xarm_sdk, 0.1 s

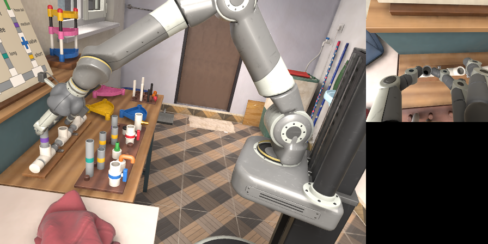R 742 262 129, 57 14 -81, 27 -96 2, 17, tips 0 -22 174, 30 95 176, 0 19 176, -30 95 176. Base. Camera 122 792 544, 29 -86 -42, -91 -38 15
arm.set_servo_cartesian([741.8, 262.2, 129.0, 178.3, -35.8, 16.6])
arm.set_gripper_position(95)
arm.move_thumb(0.0, -21.6, 174.3)
arm.move_index(30.3, 95.0, 175.9)
arm.move_middle(0.0, 18.7, 176.3)
arm.move_ring(-30.3, 95.0, 175.9)
base.move(0.0, 0.0, 0.0)

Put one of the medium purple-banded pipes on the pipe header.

arm.set_servo_cartesian([741.7, 262.3, 112.8, 178.5, -35.2, 16.5])
arm.set_gripper_position(13)
arm.move_thumb(0.0, 2.9, 163.5)
arm.move_index(30.3, 94.8, 176.0)
arm.move_middle(0.0, -18.9, 156.3)
arm.move_ring(-30.3, 94.8, 176.0)
base.move(-0.1, 0.0, 0.0)
